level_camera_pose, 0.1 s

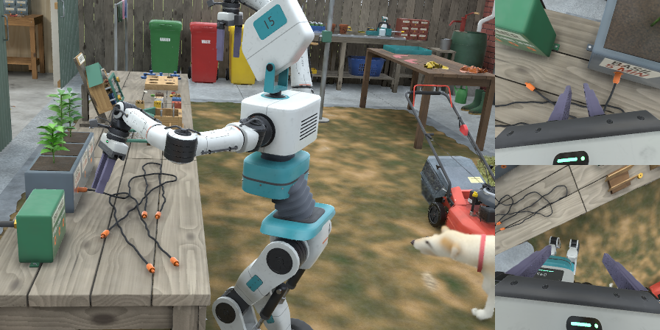R -55 305 2280, 0 100 0, 43 0 90, 128. L -437 678 1740, -31 93 -18, -52 -1 86, 30. Base. Camera 775, 2 31 95, 100 -6 0
R486576820500600500543500590128 L391669685469593482448499586030 B500500500

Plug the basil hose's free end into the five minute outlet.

L396671671476594475428500569030
